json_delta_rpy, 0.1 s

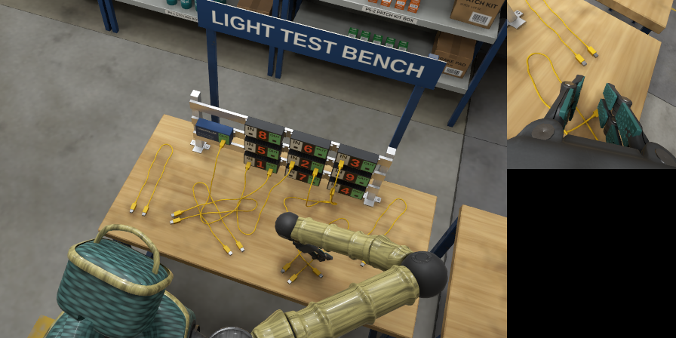R 566 -479 929, 4 -61 -79, -100 -3 -3, 36. Base. Camera -191 -265 2591, 54 4 -84, 11 -99 3

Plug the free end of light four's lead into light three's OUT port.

{"arm": {"position": {"x": -5.5, "y": 0.2, "z": -7.7}, "rotation": {"roll": 3.2, "pitch": -0.7, "yaw": -7.4}}}
